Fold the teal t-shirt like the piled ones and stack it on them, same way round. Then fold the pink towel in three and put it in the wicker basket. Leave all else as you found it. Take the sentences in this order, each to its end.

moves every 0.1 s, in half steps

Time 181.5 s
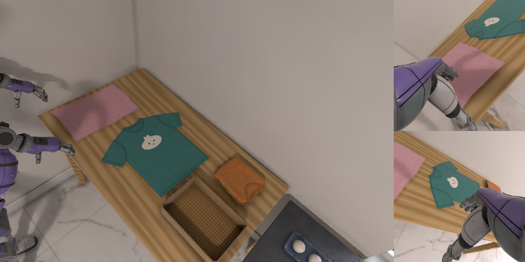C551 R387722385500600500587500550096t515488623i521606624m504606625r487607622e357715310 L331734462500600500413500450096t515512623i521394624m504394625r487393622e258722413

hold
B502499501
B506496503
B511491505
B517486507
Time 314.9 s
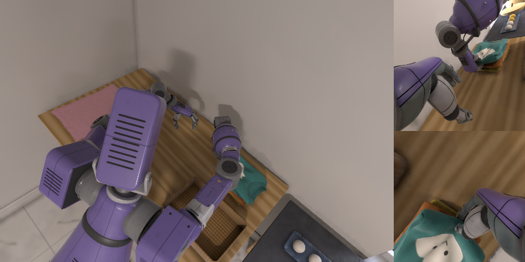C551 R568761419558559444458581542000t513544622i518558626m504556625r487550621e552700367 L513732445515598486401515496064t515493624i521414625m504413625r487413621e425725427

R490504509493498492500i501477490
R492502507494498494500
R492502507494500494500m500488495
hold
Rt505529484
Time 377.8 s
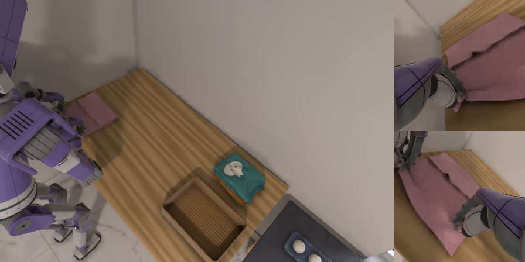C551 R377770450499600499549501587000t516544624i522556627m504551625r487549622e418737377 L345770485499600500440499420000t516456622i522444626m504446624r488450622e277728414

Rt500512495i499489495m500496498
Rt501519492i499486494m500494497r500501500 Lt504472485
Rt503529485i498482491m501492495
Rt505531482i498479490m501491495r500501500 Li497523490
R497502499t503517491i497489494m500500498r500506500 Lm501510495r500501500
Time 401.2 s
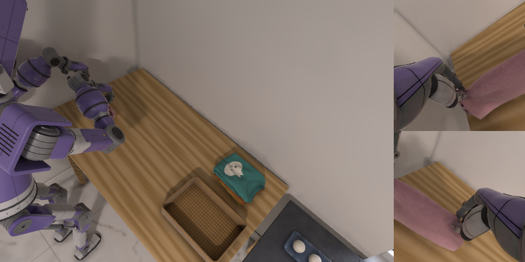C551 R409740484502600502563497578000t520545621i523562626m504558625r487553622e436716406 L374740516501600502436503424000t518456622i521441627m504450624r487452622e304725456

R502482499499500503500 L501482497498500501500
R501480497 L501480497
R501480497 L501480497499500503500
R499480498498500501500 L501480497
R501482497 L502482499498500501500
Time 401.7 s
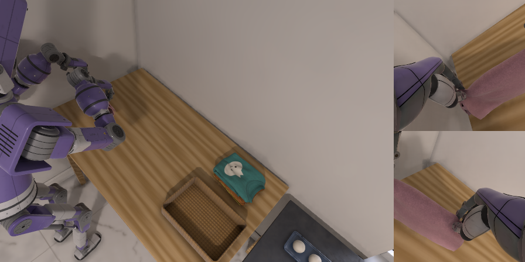C551 R409734483501600500563499577000t520545621i523562626m504558625r487553622e436715408 L374734515500600501435501424000t518456622i521441627m504450624r487452622e305724459

R502484499498500501500 L502484499498500501500
R502484499e509488508 L501484497
R499486498e511486507 L501486497
Re508490504
R500498500
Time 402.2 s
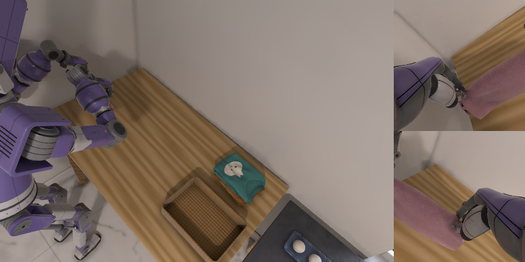C551 R409731483501600500563500578000t520545621i523562626m504558625r487553622e438712410 L374731515500600501435501424000t518456622i521441627m504450624r487452622e307723460

hold
hold
hold
hold
hold
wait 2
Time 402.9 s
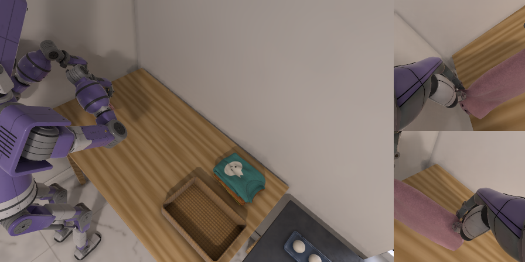C551 R409731483501600500563500577000t520545621i523562626m504558625r487553622e438712410 L374732515500600501435501424000t518456622i521441627m504450624r487452622e307723460

R511496494501498502500e520490496 L508494493
R522490489e535482491 L519490488498498501500
R527488487501496502500e534484487 L524488484498496501500
R529488486e529490485 L526486481
R529488485498496501500 L525486479500496500500
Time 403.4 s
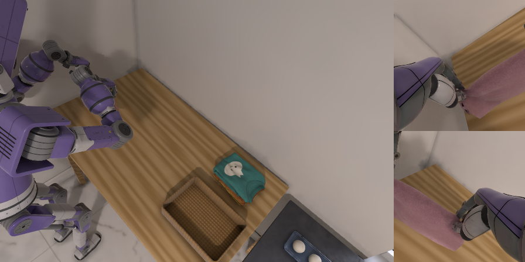C551 R415729481500600500561500579000t520545621i523562626m504558625r487553622e445709407 L379729511500600500437500422000t518456622i521441627m504450624r487452622e311723461

R531486484498496501500 L527486479500496500500
R534484483500496500500 L531486478
R538484481500496500500 L534484476500496500500
R539484479500494500500 L536482474
R541484478500494500500 L537484471500496500500
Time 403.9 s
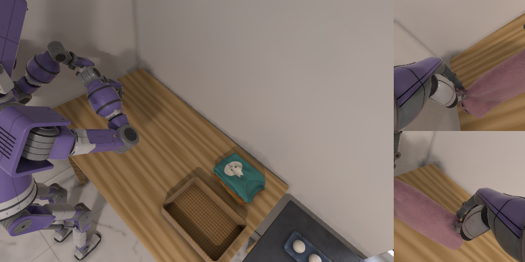C551 R424725476500600500558500582000t520545621i523562626m504558625r487553622e452708400 L387725505500600500440500420000t518456622i521441626m504450624r487452622e319723462

R543484478500494500500 L537484471500494500500
R544486480500494500500 L539484471
R544486480500494500500 L539486471500496500500
R543488478498496501500t499525487 L538488473500494500500
R541490478498496501500 L538490473
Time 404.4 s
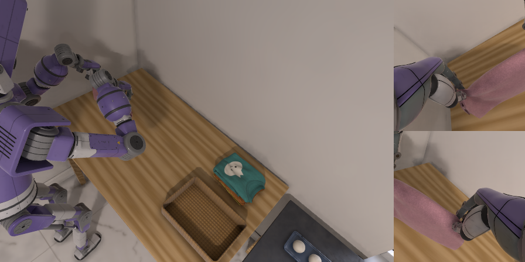C551 R436721469500600500553500585000t521545621i523562626m504558625r487553622e460705391 L398721497500600500444500417000t518456622i521441626m504450624r487452622e330722462

R540492481500494500500i497475490r500499500e528486464 L536492474498496501500
R538494481 L534494474e528490503
R536494482500496500500i498474489 L533494477500496500500e517484513
R531496484501496502500m501490495 L527496479500496500500e510482518
R529498485501496502500t500525486 L526498481500496500500e509482516
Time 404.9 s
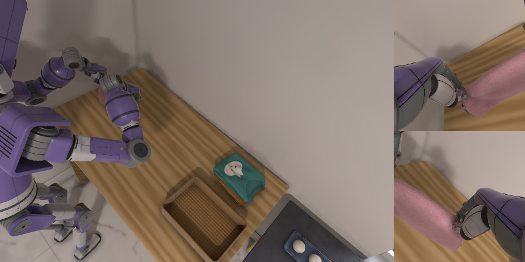C551 R446720464499600500550501587000t521545621i523562627m504557625r487552622e466702382 L407719490500600500446500416000t518456622i521441626m504450624r487452622e336719464

R527498485500496500500 L524498482e513488508
R525498488 L522500483500498500500e514490506
R517500493500498500500 L513500489e508492506
hold
L500500500
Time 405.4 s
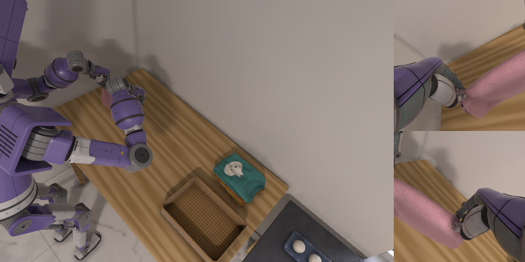C551 R451719462499600500548501588000t521545621i523562627m505557625r487552622e468701377 L411719487500600500448500415000t518456622i521441626m504450624r487452622e339716466

hold
hold
hold
hold
hold
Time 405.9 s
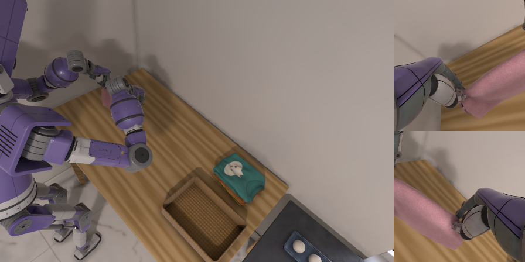C551 R451719462499600500548501588000t521545621i523562627m505557625r487552622e468701377 L411719487500600500448500415000t518456622i521441626m504450624r487452622e339716466

hold
hold
hold
B500499500
B500497499
B499495499
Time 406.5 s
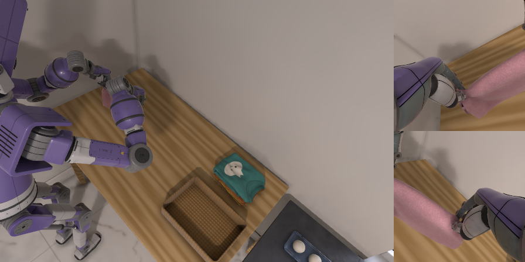C551 R452719461499600500548501588000t521545621i523562627m505557625r487552622e469701376 L412719487500600500448500415000t518456622i521441626m504450624r487452622e339716465

B499493499
B498490498
B498487497
B498485497
B498483497
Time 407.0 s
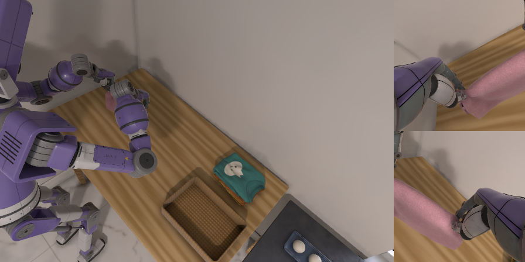C551 R458719456499600500548501587000t521545621i524562627m505557625r487552622e473701371 L418719482500600500447500415000t518456622i521441626m504450624r487452622e345716462

B497480496
B497478496
B496476495
B496475495
B496473494
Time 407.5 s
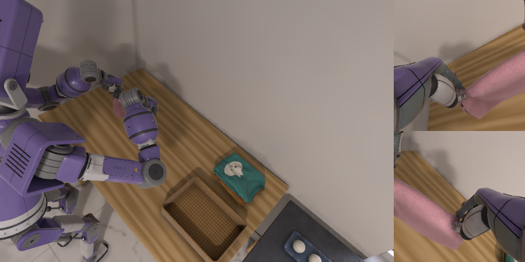C551 R469719446499600500550501587000t521545621i524562627m505557625r487552622e482701361 L430719472500600500445500416000t518456622i521441626m504450624r487452622e355716454

B496471494
B495469494
B495468494
B495466493
B495465493
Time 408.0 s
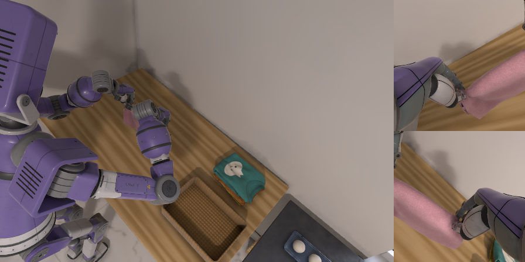C551 R484719431499600500552501585000t521545621i524562627m505557625r487552622e495701347 L446719458500600500443500418000t518456622i521441626m504450624r487452622e370716442

B495464493
B494462493
B494462492
B494462492
B494461492
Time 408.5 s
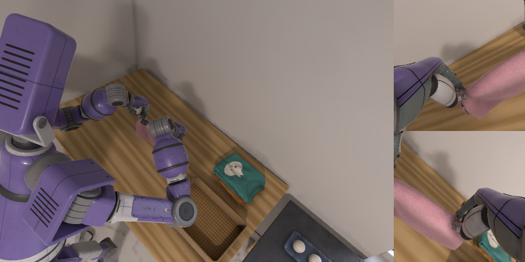C551 R501719413499600500555501584000t521545621i524562627m505557625r487552622e510701329 L464719442500600500441500419000t518456622i521441627m504450624r487452622e388716428

B494461492
B494461492
B494460492
B494460492
B494461492
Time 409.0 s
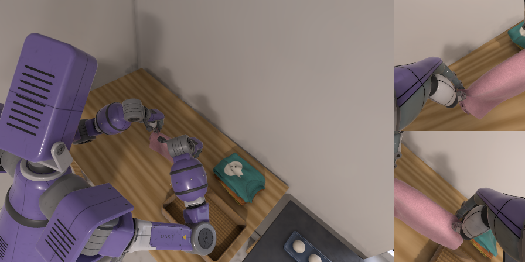C551 R519719394499600500557501582000t521545621i524562627m505557625r487552622e525701310 L482719424500600500439500421000t518456622i521441627m504450624r487452622e406716412

B494460492
B494461493
B494462493
B494463492
B495464492
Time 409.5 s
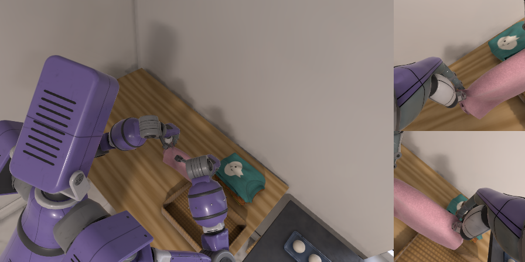C551 R535719375499600500559501580000t521545621i524562627m505557625r487552622e539701290 L500719406500600500436500423000t518456622i521441627m504450624r487452622e423716397

B495465493
B495466494
B495468494
B495470494
B496471494
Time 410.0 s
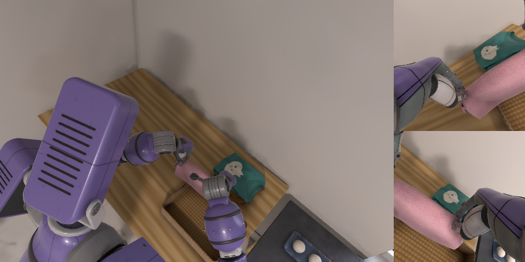C551 R549719359499600500561501579000t521545621i524562627m505557625r487552622e551701274 L514719391500600500434500424000t518456622i521441627m504450624r487452622e438716383

B496473494
B496475495
B497477496
B497479496
B497481496
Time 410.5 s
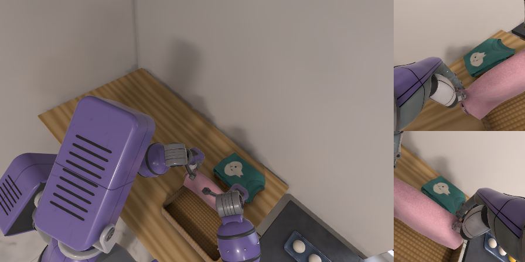C551 R559719347499600500563501578000t521545621i524562627m505557625r487552622e559701261 L524719379500600500433500426000t518456622i521441627m504450624r487452622e448716372

B497484496
B498486497
B499488498
B499490498
B499493499
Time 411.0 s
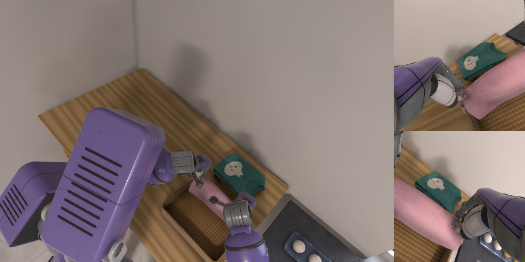C551 R564719341499600500564501577000t521545621i524562627m505557625r487552622e563701254 L529719373500600500432500426000t518456622i521441627m504450624r487452622e454716367

B499495499
hold
hold
hold
hold
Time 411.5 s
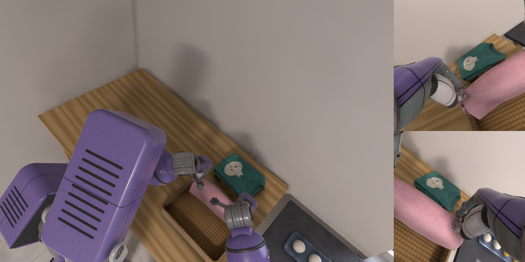C551 R564719340499600500564501577000t521545621i524562627m505557625r487552622e564701253 L530719372500600500432500426000t518456622i521441627m504450624r487452622e455716366

hold
hold
hold
hold
hold
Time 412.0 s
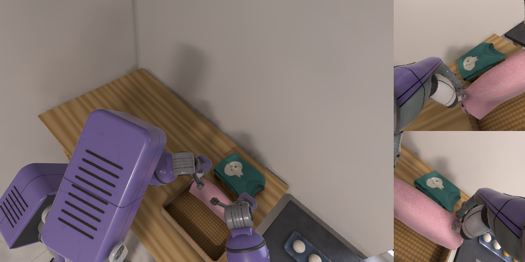C551 R564719340499600500564501577000t521545621i524562627m505557625r487552622e564701253 L530719372500600500432500426000t518456622i521441627m504450624r487452622e455716366

hold
hold
hold
R503506503 L503506503
R504514505 L504514505502500499500
